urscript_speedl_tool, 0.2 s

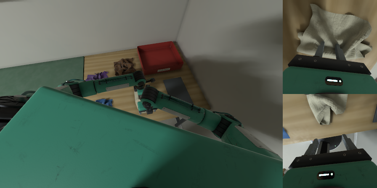R 37 663 229, 0 100 0, 98 0 20, 80. L 0 755 398, 7 100 1, 13 0 -99, 36. Base. Head 18 62. Camera 780, 0 88 47, 100 0 0

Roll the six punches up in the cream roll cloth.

speedl(in_tool([0.000, 0.000, 0.000, 0.00, 0.00, 0.00]), a=5) # right
rq_move(70) # right
speedl(in_tool([-0.020, 0.001, -0.001, 0.00, 0.00, 0.00]), a=5) # left
rq_move(172) # left
set_base([0.000, 0.000, 0.00])
set_head([0.00, 0.00])
